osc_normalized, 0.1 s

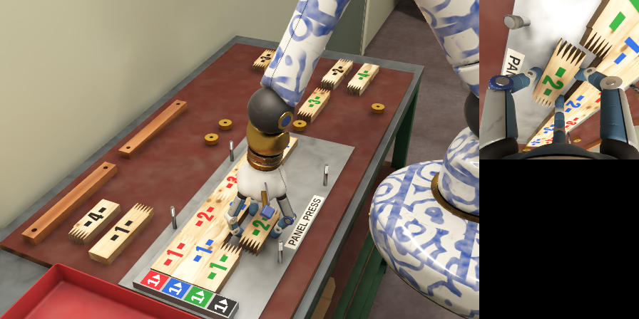R 415 152 39, 12 0 -99, 99 -1 12, 56, tips 0 -39 147, 30 18 146, -30 18 146. Base. Camera 89 835 722, 38 -72 -58, -90 -44 -3

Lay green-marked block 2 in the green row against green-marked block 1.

[0.001, 0.008, 0.007, 0.008, -0.067, -0.006, 0.15, 0.000, 0.000, 0.000, 0.000, 0.000, 0.000, 0.000, 0.000, 0.000, 0.000, 0.000, 0.000]
